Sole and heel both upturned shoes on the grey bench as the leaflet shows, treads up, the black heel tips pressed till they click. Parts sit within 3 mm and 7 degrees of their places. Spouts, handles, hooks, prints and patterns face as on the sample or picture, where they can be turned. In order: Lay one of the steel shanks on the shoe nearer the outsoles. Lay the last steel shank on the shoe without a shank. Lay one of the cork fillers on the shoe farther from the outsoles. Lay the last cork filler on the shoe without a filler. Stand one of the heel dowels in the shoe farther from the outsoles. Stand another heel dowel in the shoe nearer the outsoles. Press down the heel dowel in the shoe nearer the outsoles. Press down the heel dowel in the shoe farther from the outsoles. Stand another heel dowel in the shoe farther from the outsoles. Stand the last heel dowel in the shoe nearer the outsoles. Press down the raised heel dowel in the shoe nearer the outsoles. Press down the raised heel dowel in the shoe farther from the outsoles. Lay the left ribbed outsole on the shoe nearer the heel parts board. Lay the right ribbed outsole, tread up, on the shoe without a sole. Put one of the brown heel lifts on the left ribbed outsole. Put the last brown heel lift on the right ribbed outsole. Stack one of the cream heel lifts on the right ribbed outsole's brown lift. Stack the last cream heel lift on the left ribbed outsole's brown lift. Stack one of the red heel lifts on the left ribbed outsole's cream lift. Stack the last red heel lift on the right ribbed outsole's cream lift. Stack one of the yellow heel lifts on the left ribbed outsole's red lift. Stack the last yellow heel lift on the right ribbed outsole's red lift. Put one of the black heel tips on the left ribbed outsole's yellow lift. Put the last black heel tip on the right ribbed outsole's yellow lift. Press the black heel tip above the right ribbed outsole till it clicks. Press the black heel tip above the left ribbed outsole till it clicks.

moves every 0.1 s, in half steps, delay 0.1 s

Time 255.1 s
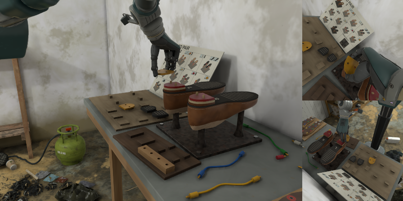C519 R510549464499600501571500570057t515511625i524583626m507583625r490541559l478541553e493477366

R537512479498550500500e508508513
R524528488498536500500e510510521
R510530496500518498500
R500520500500506498500
R496508499
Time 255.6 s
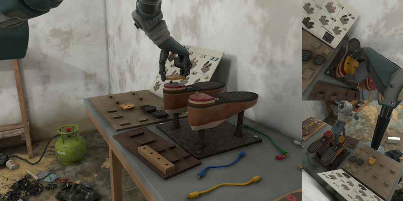C519 R518553460500600501590500543057t515511625i524583626m507583625r490541559l478541553e495479369

R496502501
hold
hold
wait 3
R496504501
R496508501
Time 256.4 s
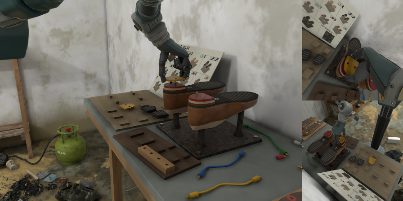C519 R518554460500600500590500543057t515511625i524583626m507583625r490541559l478541553e495479370

R496508501
R498508500
R498510500
R496510501
R496506501
